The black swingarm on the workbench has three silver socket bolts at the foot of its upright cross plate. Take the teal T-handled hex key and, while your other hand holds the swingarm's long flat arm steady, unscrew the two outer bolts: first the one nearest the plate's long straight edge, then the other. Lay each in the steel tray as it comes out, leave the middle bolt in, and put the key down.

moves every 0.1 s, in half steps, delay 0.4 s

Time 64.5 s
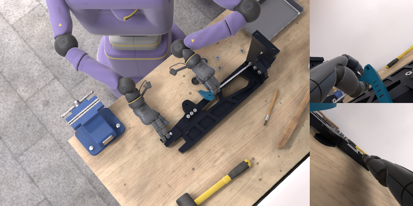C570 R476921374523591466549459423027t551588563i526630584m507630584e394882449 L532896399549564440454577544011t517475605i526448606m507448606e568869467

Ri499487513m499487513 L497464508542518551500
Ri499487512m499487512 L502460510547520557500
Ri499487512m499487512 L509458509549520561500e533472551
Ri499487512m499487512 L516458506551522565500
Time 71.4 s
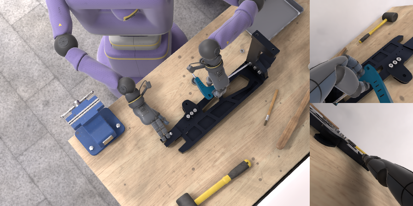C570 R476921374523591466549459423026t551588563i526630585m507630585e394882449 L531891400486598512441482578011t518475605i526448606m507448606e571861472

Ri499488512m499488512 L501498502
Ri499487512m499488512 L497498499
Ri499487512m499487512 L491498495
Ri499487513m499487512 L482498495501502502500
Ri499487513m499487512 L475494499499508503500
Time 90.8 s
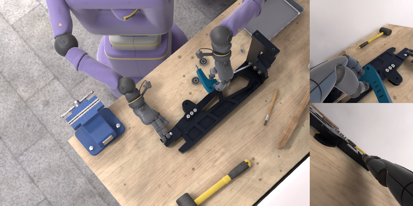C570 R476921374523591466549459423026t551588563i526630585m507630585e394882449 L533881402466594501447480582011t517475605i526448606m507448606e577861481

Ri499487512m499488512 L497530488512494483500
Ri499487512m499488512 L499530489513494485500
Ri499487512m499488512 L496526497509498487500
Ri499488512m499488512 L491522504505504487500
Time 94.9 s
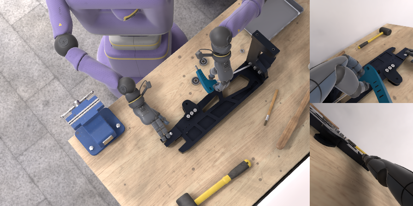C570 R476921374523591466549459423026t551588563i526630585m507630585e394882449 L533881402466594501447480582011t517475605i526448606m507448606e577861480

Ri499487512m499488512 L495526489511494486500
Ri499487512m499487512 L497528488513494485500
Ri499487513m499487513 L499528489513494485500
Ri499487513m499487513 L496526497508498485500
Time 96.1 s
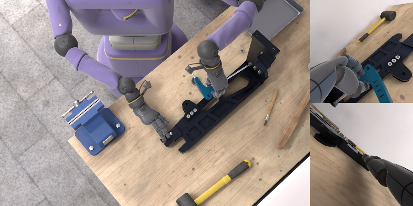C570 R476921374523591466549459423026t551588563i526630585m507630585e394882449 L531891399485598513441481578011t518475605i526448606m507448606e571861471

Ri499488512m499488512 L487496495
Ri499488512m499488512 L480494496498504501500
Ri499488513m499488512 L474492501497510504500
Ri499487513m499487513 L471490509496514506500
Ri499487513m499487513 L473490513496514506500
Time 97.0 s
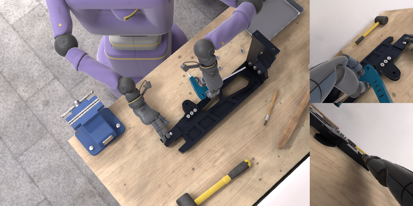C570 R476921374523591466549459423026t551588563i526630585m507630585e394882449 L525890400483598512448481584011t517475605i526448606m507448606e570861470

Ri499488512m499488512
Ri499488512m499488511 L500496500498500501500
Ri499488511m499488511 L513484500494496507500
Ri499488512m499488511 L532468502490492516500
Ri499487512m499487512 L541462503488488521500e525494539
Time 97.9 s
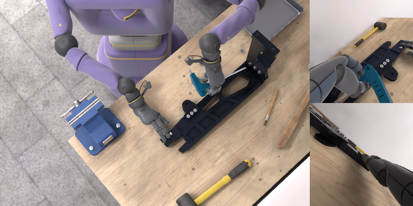C570 R476921374523591466549459423026t551588563i526630584m507630584e394882449 L530884401470595504448480583011t517475605i526448606m507448606e575861476

Ri499487513m499488513 L501496502
Ri499487513m499487513 L502492504
Ri499487513m499487513 L501490506
Ri499487513m499487513 L498492505
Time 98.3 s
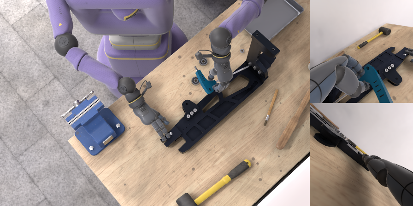C570 R476921374523591466549459423026t551588563i526630584m507630584e394882449 L532882401466594502448480583011t517475605i526448606m507448606e577861480

Ri499487513m499487513 L499494503502498499500
Ri499487513m499487512 L497500499503498496500
Ri499487512m499488512 L496508495506496493500
Ri499487512m499488512 L496518491508496489500
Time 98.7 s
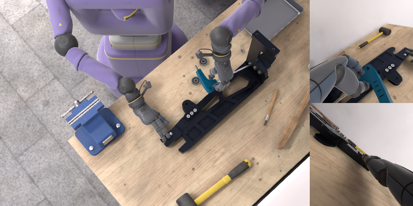C570 R476921374523591466549459423026t551588563i526630584m507630584e394882449 L533881402467594501448480583011t517475605i526448606m507448606e577861480

Ri499487512m499487512 L497524488511494486500
Ri499487512m499487512 L497528488512494483500
Ri499487512m499487512 L499530489513494485500t504463481i500525485
Ri499487512m499487512 L496526497509498487500
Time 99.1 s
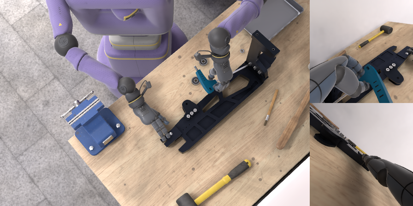C570 R476921374523591466549459423026t551588563i526630585m507630585e394882449 L533884400472596505444479580011t517475605i526448606m507448606e575861477

Ri499487513m499487513 L492522506505504487500
Ri499486513m499487513 L490512507502506490500
Ri499487513m499487513 L495504504
Ri499487513m499487513
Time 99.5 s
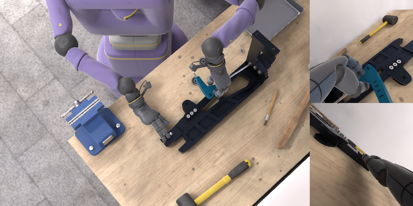C570 R476921374523591466549459423026t551588563i526630585m507630585e394882449 L532890399482598512440480577011t517475605i526448606m507448606e572861472

Ri499487513m499487513
Ri499487513m499487513
Ri499487513m499487513 L495504504491500491500
Ri499487512m499487512 L493510508482500480500
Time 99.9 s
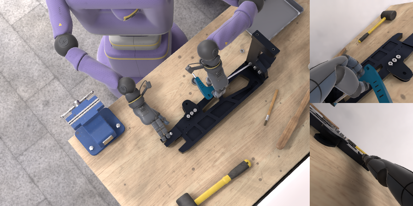C570 R476921374523591466549459423026t551588563i526630585m507630585e394882449 L532891400486598513441481578011t517475605i526448606m507448606e571861472

Ri499488512m499488512 L493512508465496468500
Ri499488512m499488512 L495510504450492460500
Ri499487512m499487512 L497508504440490453500e498510496
Ri499487512m499487512 L499506503437490450500
Ri499487513m499487512 L501506502439490451500
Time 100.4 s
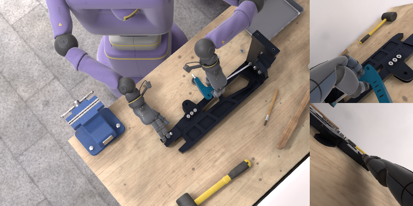C570 R476921374523591466549459423026t551588563i526630585m507630585e394882449 L531893400499600498439501579011t517475605i526448606m507448606e572862473

Ri499487512m499487512 L500508500444492456500
Ri499487513m499487512 L498504501454494464500
Ri499487513m499487512 L496502502467496473500
Ri499487513m499487513 L491500495488498488500
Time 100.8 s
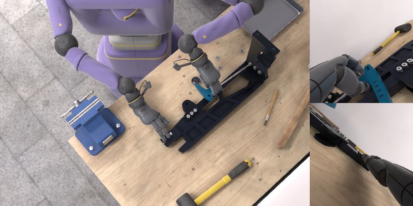C570 R476921374523591466549459423026t551588563i526630584m507630584e394882449 L532895400534584457443554562011t517475605i526448606m507448606e571866471

Ri499487513m499487513 L482498486505500502500
Ri499487513m499487513 L481488487519504517500
Ri499487513m499487512 L486476498529510533500e515474517
Ri499487513m499487513 L496466506538516548500e530468539
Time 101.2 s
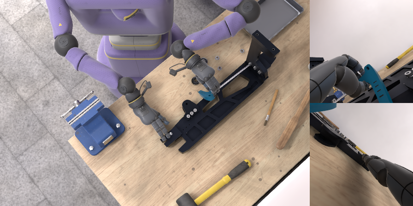C570 R476921374523591466549459423026t551588563i526630584m507630584e394882449 L532896399549564441454577544011t517475605i526448606m507448606e568870466

Ri499487513m499487513 L502460510546518555500e537468551
Ri499487513m499487512 L507458510551520560500
Ri499487512m499487512 L512458506551522565500
Ri499487512m499488512 L515460504550522563500
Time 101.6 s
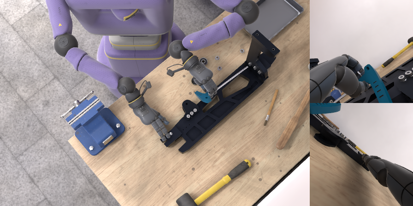C570 R476921374523591466549459423026t551588563i526630585m507630585e394882449 L529893398529583453443554561011t517475605i526448606m507448606e570866469

Ri499487512m499487512 L515466504539516550500
Ri499487512m499487512 L513478505527512534500
Ri499487512m499487512 L509490505515506517500
Ri499487512m499487512 L504494505505502506500
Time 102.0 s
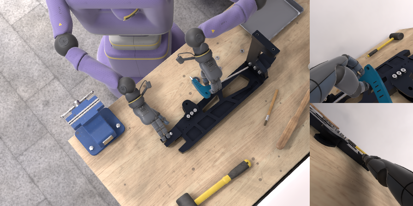C570 R476921374523591466549459423026t551588563i526630585m507630585e394882449 L530886400488598483440507580011t517475605i526448606m507448606e576862479

Ri499487513m499487513
Ri499486513m499487513 L502496504
Ri499487513m499487513 L502494504
Ri499487513m499487513 L501492506
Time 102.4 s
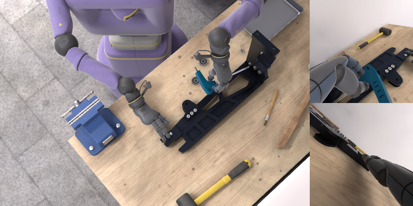C570 R476921374523591466549459423026t551588563i526629585m507629585e394882449 L532882401467594501447480583011t517475605i526448606m507448606e576861480

Ri499487513m499487513 L500492504
Ri499487513m499487513 L499494503
Ri499487513m499487512 L497500499505498496500
Ri499487512m499487512 L496508495507496492500
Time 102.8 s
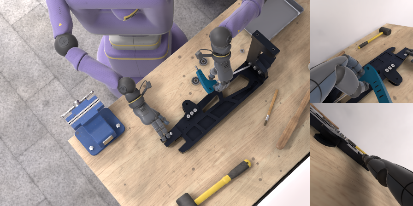C570 R476921374523591466549459423026t551588563i526630585m507630585e394882449 L533881402467594501447480583011t517475605i526448606m507448606e577861480

Ri499487512m499487512 L495518489510494489500
Ri499487512m499487512 L497526488511494486500
Ri499487512m499487512 L497530488512494483500
Ri499487513m499487512 L500530491511494486500
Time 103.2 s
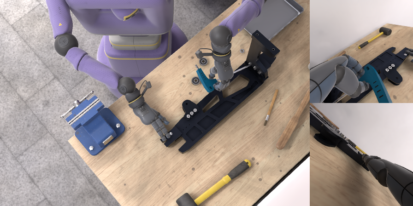C570 R476921374523591466549459423026t551588563i526630585m507630585e394882449 L533881402468595503446480582011t517475605i526448606m507448606e576861479

Ri499487513m499487513 L495526498509500487500
Ri499487513m499487513 L492520506505506487500
Ri499487513m499487513 L493512508
Ri499487513m499487513
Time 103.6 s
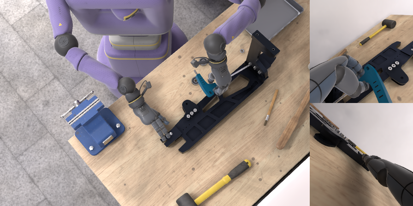C570 R476921374523591466549459423026t551588563i526630585m507630585e394882449 L532887399478597509441479578011t517475605i526448606m507448606e572861473

Ri499487513m499487513
Ri499487513m499487513
Ri499487512m499487512
Ri499488512m499488512 L497498499
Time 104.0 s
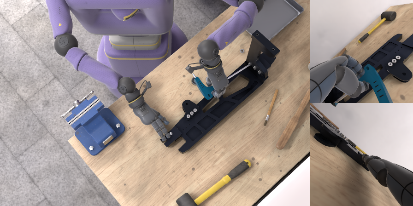C570 R476921374523591466549459423026t551588563i526630585m507630585e394882449 L531891400485598512441481578011t517475605i526448606m507448606e571861471

Ri499487512m499488512 L494498496e495494494
Ri499487512m499487512 L487496495500502500500e490490489
Ri499487512m499487512 L478494495498504501500
Ri499487512m499487512 L472492502497510504500
Ri499487512m499488512 L472490511496514506500
Ri499487513m499487512 L476490514496514506500
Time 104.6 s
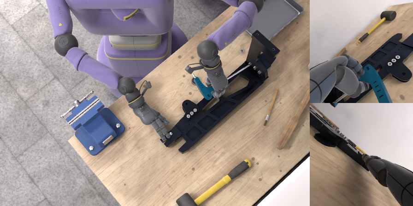C570 R476921374523591466549459423026t551588563i526630584m507630584e394882449 L531891399485598513441481578011t517475605i526448606m507448606e571860471

Ri499487513m499487513 L481494511498512505500
Ri499487513m499487513 L487496506
Ri499487513m499487513 L495496503
Ri499487513m499487513
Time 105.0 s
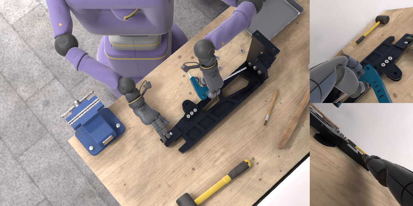C570 R476921374523591466549459423026t551588563i526630584m507630584e394882449 L525890400483598512449481584011t517475605i526448606m507448606e571860471

Ri499487513m499487513
Ri499487513m499487512 L503496501
Ri499487512m499487512 L516482501495496509500
Ri499487512m499487512 L534466502489490519500
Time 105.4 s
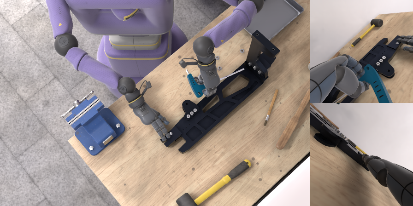C570 R476921374523591466549459423026t551588563i526630585m507630585e394882449 L524890401482598512451480585011t517475605i526448606m507448606e571860471

Ri499487512m499487512 L541462503488488521500
Ri499487512m499487512 L537466503489488519500
Ri499487512m499487512 L523478502
Ri499487513m499487513 L509490505497498504500
Ri499486513m499487513 L502496504
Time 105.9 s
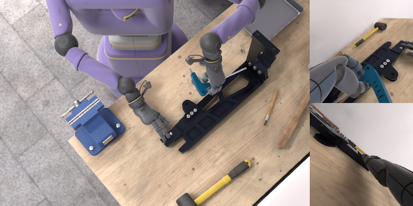C570 R476921374523591466549459423026t551588563i526630585m507630585e394882449 L530884401470595504448480583011t517475605i526448606m507448606e575861477

Ri499486513m499487513 L502496504
Ri499487513m499487513 L500494504
Ri499487513m499487513 L500490504
Ri499487513m499487513 L500490504
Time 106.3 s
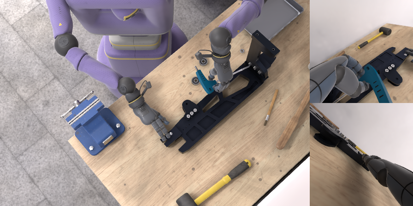C570 R476921374523591466549459423026t551588563i526630584m507630584e394882449 L533882401467594501447480583011t517475605i526448606m507448606e577861480

Ri499487513m499487513 L499494503502498499500
Ri499487513m499487513 L497502499505498496500
Ri499487512m499487512 L496508495507496492500
Ri499488512m499488512 L496518491510496489500
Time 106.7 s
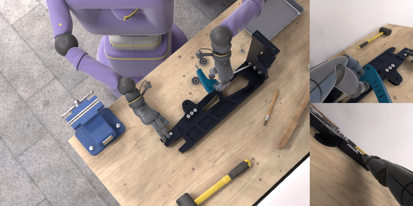C570 R476921374523591466549459423026t551588563i526630585m507630585e394882449 L533880402467594501447480583011t517475605i526448606m507448606e577861480

Ri499488512m499488512 L496526486511494486500
Ri499487512m499487512 L498530487512494483500
Ri499487512m499487512 L500528491510494484500
Ri499487513m499487512 L495526498508500485500
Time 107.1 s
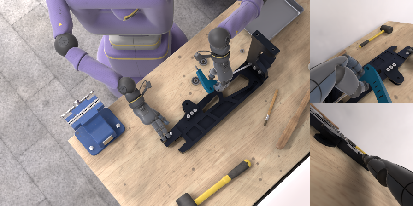C570 R476921374523591466549459423026t551588563i526630585m507630585e394882449 L533884401472596506444479580011t517475605i526448606m507448606e575861477

Ri499487512m499487512 L489522505506504488500
Ri499487513m499487512 L493512508503504492500
Ri499487513m499487512
Ri499487513m499487513 L499498503
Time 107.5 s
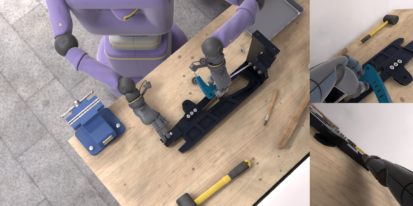C570 R476921374523591466549459423026t551588563i526630584m507630584e394882449 L532890399483598512440480577011t517475605i526448606m507448606e572861472

Ri499487513m499487513
Ri499487513m499487513 L499498503499500498500
Ri499487513m499487513 L495504504490500489500e501494502
Ri499487513m499487513 L493512508479500479500t506463481
Ri499487513m499487513 L494510507463496469500
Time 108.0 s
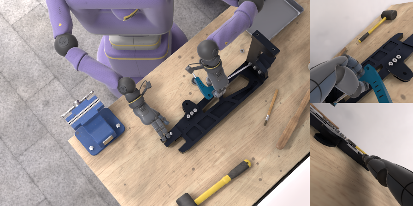C570 R476921374523591466549459423026t551588563i526630584m507630584e394882449 L532891400486598513440481578011t517475605i526448606m507448606e571861471

Ri499487513m499487513 L498508505450492460500
Ri499487512m499487512 L500508504440490453500
Ri499487512m499488512 L501508502437488450500
Ri499487512m499487512 L501508502440490453500
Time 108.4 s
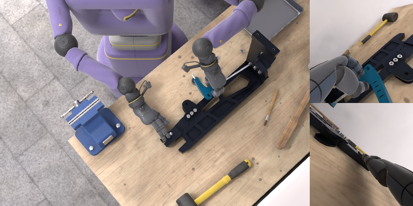C570 R476921374523591466549459423026t551588563i526630585m507630585e394882449 L531893400500600497438502579011t517475605i526448606m507448606e572861473

Ri499487512m499487512 L499508503445492455500e480524472
Ri499487512m499487512 L496506502456494463500e481520474
Ri499487512m499487512 L496502502468496475500
Ri499487513m499487513 L491500495489498490500
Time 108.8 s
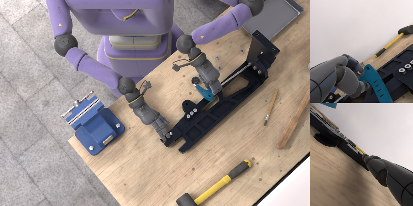C570 R476921374523591466549459423026t551588563i526630585m507630585e394882449 L532895399534583457443555561011t518475605i526448606m507448606e571866471

Ri499486513m499487513 L482498486506498504500
Ri499487513m499487513 L480488490520504519500
Ri499487513m499487512 L486478498532512534500
Ri499487513m499487512 L496466506540516547500e532468540
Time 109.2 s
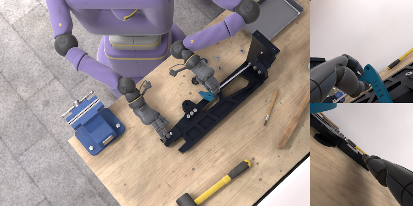C570 R476921374523591466549459423026t551588563i526629585m507629585e394882449 L532896399549564441454577544011t517475605i526448606m507448606e568870466

Ri499487512m499487512 L502460510545518558500e535464550
Ri499487513m499487512 L507456510550520563500
Ri499487512m499487512 L514456507551522565500
Ri499487512m499488512 L517460503549522561500
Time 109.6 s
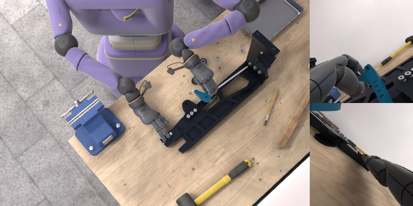C570 R476921374523591466549459423026t551588563i526630585m507630585e394882449 L529893398529584454442553562011t517475605i526448606m507448606e570865470

Ri499487512m499488512 L515470504538516548500
Ri499487512m499488512 L512478503527512534500
Ri499487512m499488512 L508488503513506518500
Ri499487512m499488512 L504496505
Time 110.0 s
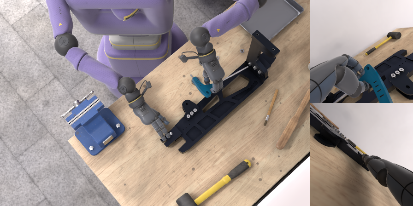C570 R476921374523591466549459423026t551588563i526629585m507629585e394882449 L531884400482598488441499581011t517475605i526448606m507448606e576861479

Ri499487512m499488512 L501498506
Ri499488512m499488512 L500496504
Ri499488512m499488512 L500492504
Ri499488512m499488512 L500492504
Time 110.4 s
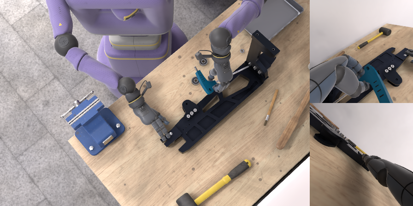C570 R476921374523591466549459423026t551588563i526630585m507630585e394882449 L533882401466594501447480583011t517475605i526448606m507448606e577861480

Ri499487513m499487513 L500492504
Ri499487513m499487513 L499494503503500496500
Ri499487513m499487513 L497502499504498494500
Ri499487513m499487513 L495512494507496492500
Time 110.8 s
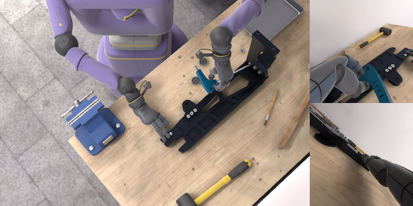C570 R476921374523591466549459423026t551588563i526630584m507630584e394882449 L533881402466594501447480582011t517475605i526448606m507448606e577861481

Ri499487513m499487513 L496520491510494489500
Ri499487513m499487513 L497526488513494485500
Ri499487512m499487512 L498530487513494485500
Ri499488512m499488512 L500528491511494486500
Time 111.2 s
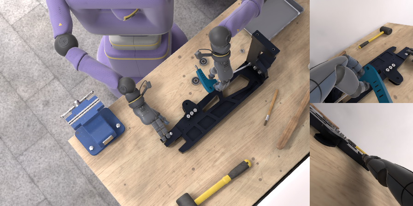C570 R476921374523591466549459423026t551588563i526630584m507630584e394882449 L533882401469595503445480581011t517475605i526448606m507448606e576860479

Ri499487512m499487512 L497524499507500486500
Ri499487512m499487512 L493522508505504487500
Ri499487512m499487512 L495514509503504492500
Ri499487512m499487512
